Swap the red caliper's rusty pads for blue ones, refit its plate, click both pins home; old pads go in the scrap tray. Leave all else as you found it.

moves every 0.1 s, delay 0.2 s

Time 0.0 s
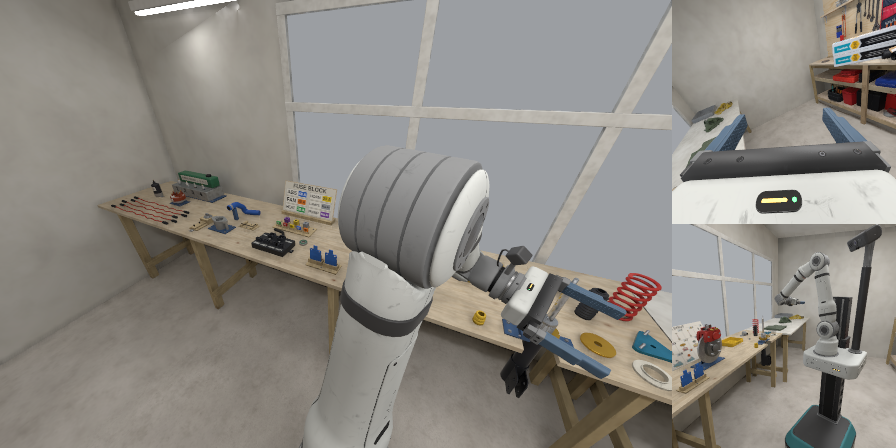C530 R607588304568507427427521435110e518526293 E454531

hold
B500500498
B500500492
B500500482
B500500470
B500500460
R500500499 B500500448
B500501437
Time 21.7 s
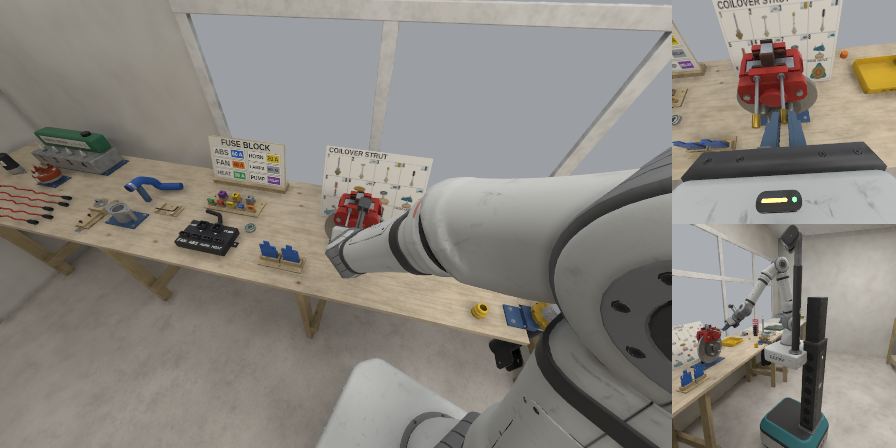C547 R519629354517563576597500477011e540520259 E531548

R499501500501500500500
hold
hold
R500500500500500500515
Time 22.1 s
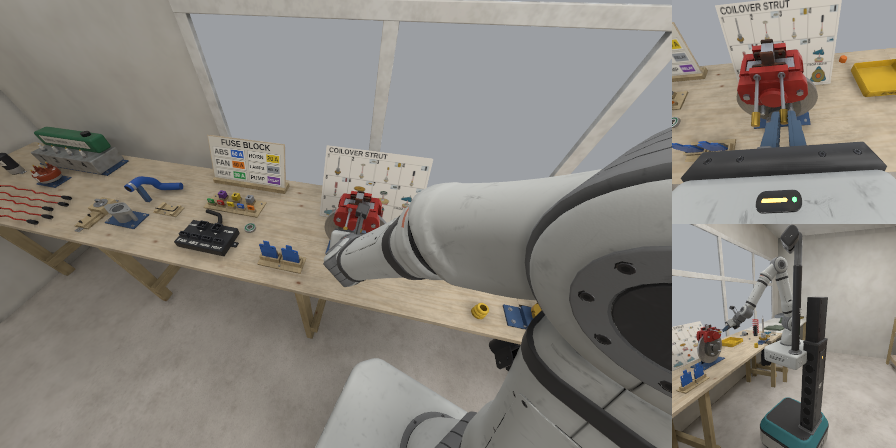C547 R518630354518559578597500477010e538521261 E531548

hold
hold
hold
R501498500
R500493501499500500500
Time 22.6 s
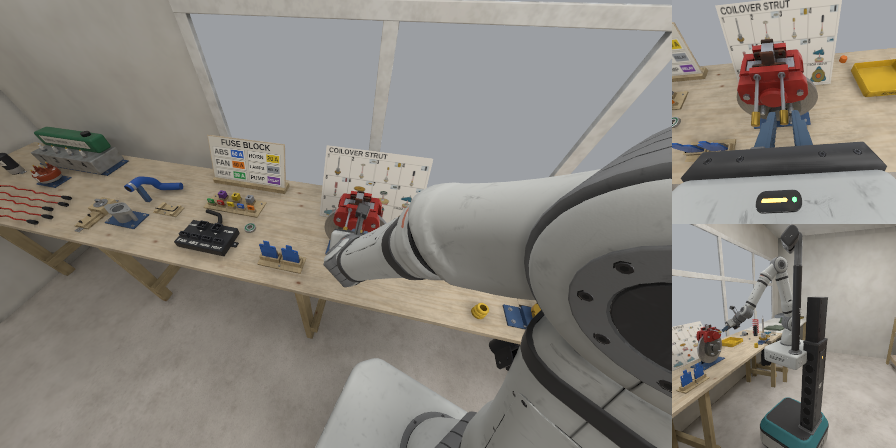C547 R518630354518559578597500477025e538521261 E531548

R500488503497500501500
R500483507493500502500
R501480513490500502508
R501483520487500503500
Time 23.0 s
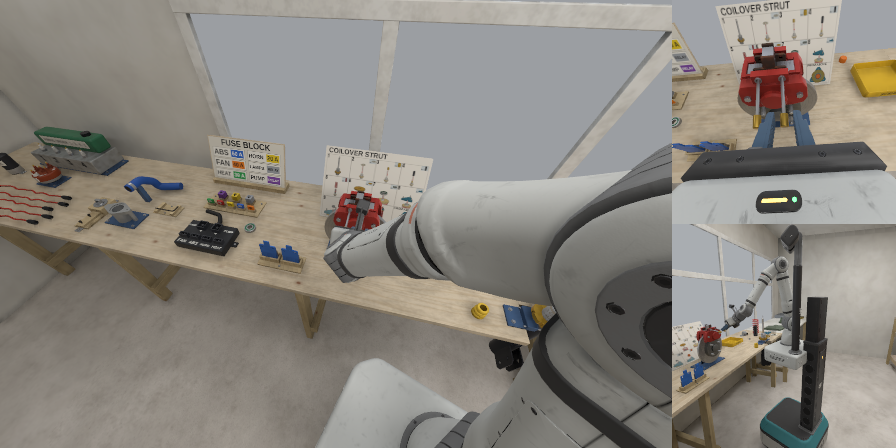C547 R519627354518561577597500477025e540520259 E531548

R500489524484500503500
R500492527483500504500
R500493527483500504500
R500494527483499504500
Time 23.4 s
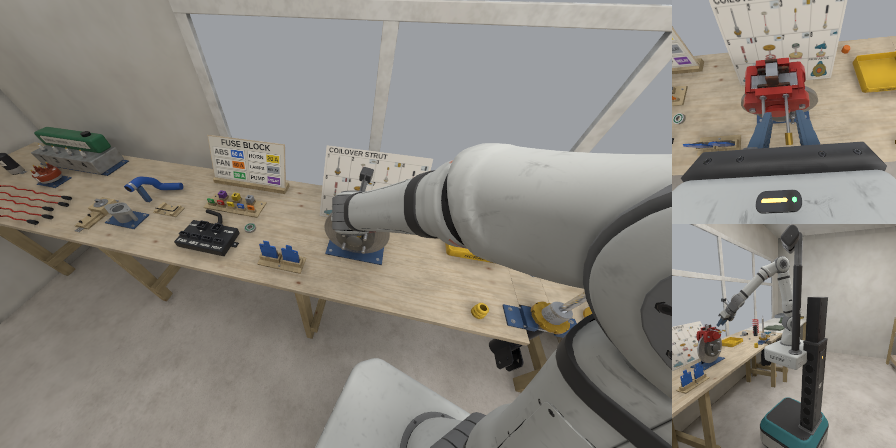C547 R519620363516575564597500477033e542520259 E531548

R499495526483499504500
R500501524485499504500
R501508521488499504500
R503513517492500502500
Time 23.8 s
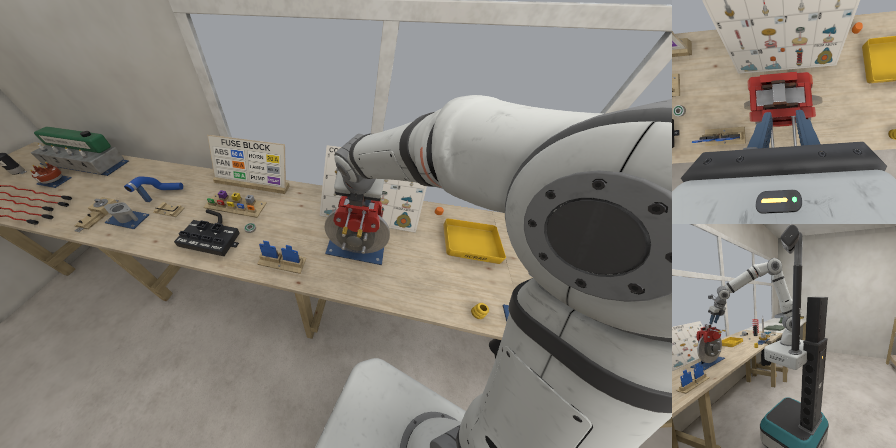C547 R519617375511589543597499477033e541523271 E531548

R503514513495500501500
R502512508
R501508504
R500504501
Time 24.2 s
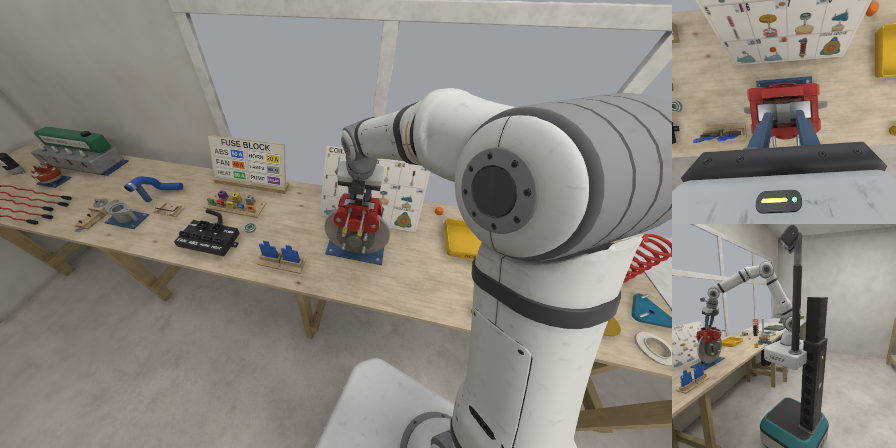C547 R520621382508595531597500477033e539529283 E531548

hold
hold
R500500499500500500466
hold
